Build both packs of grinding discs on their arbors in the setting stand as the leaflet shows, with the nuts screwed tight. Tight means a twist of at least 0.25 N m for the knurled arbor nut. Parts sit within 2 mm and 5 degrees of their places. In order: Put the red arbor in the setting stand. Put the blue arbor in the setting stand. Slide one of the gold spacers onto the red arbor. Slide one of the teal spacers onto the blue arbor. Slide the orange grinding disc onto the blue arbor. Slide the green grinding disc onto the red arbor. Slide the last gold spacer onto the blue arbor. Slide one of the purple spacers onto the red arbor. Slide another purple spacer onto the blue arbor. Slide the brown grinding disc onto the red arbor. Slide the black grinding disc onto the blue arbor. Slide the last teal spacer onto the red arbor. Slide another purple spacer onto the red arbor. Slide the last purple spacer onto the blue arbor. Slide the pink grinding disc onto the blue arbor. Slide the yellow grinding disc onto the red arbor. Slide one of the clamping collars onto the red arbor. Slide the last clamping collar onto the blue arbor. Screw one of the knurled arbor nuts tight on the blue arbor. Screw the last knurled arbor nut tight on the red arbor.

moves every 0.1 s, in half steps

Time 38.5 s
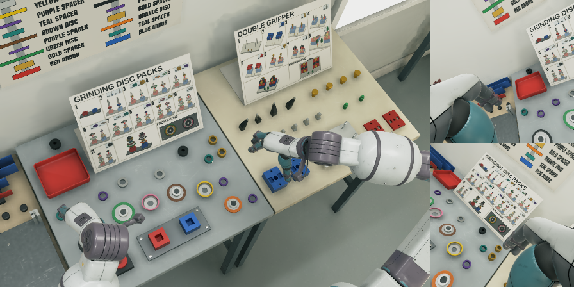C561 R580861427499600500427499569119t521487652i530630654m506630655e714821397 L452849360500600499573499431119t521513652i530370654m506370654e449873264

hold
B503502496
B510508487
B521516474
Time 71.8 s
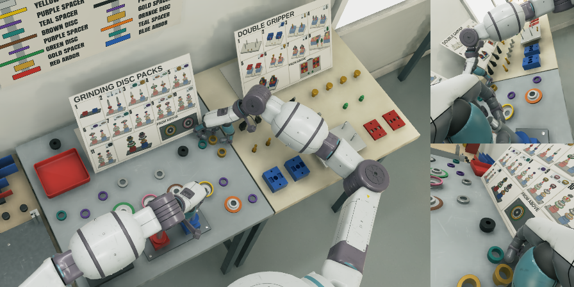C561 R541921477497598482401499517026t524526633i525590635m508554592e663882425 L521887395503600501453503412004t528459633i530426635m509444579e414840304

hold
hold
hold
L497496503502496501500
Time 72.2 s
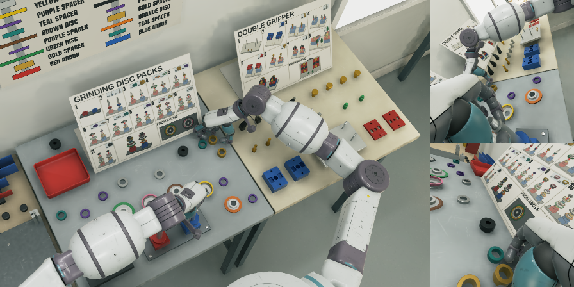C561 R541921477497598482401499517026t524526633i525590635m508554592e663882425 L521887395503600501453503412004t528459633i530426635m509444579e414840304

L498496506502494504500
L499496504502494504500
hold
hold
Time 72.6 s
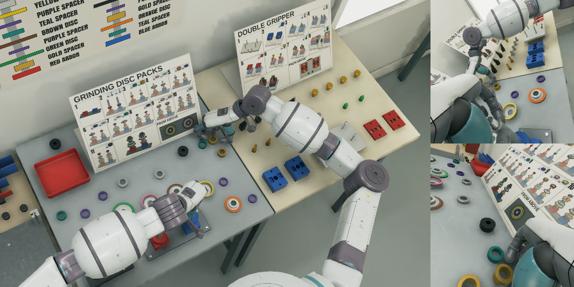C561 R541921477497598482401499517026t524526633i525590635m508554592e663882425 L521887396501600502456502410004t528459633i530426635m509444579e415839305

hold
R500502500 L498498499500498500500
R500508500 L498500499500494500500
R500510500 L498502499500492500500
R500510500 L500504500500492500500
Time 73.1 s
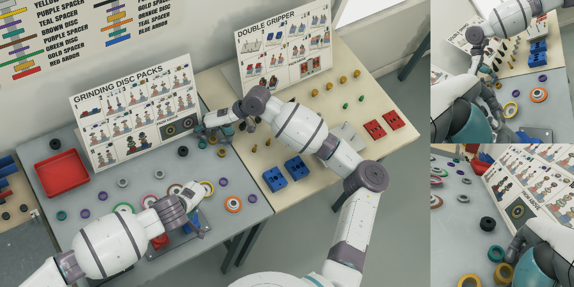C561 R541922477497598482401499517026t524526633i525590635m508554592e663882425 L521887396501600502459503409004t528459633i530426635m509444579e415838305

R500506500 L499506502
R500504500 L500508500
L498510499
R501502498 L500512497
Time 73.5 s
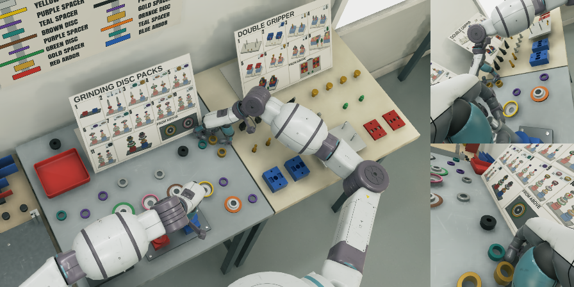C561 R541923478496598483401499517026t524526633i525590635m508554592e663883425 L520888396501600503461503408004t528459633i530426635m509444579e415839305

R500500500 L500498500
hold
hold
hold
